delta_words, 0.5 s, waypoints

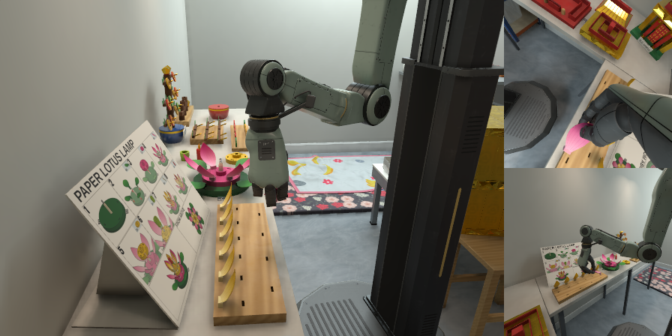R 50 379 764, 4 84 53, 1 53 -85, 0, tips 19 47 149, 31 63 150, 8 63 150, -14 52 68. Base. Camera 517, 0 38 92, 100 0 0

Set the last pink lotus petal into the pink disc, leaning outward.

R left 13 up 9 away 117 tipaway 5 cw 53 tipleft 4t501507498i499496499m500497498r500499500 B500500500
